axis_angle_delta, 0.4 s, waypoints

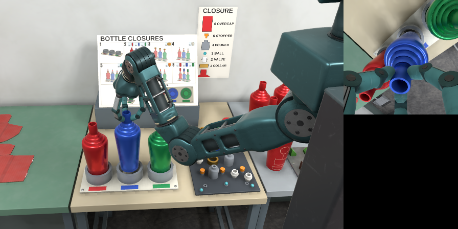R 472 349 266, 8 12 -99, -98 -17 -10, 20, tips 0 -18 151, 17 10 151, -16 9 152. Base. Camera -422 391 839, 82 -17 -54, -19 -98 2

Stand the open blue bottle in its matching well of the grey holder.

position: -0.1 0.0 -1.1; rotation: 0.05 0.89 -0.46 0.2; gripper: 3.2; thumb: 0.0 3.5 -2.4; index: -4.0 -2.3 -3.7; middle: 4.2 -2.5 -4.0
base: 0.0 0.0 0.0
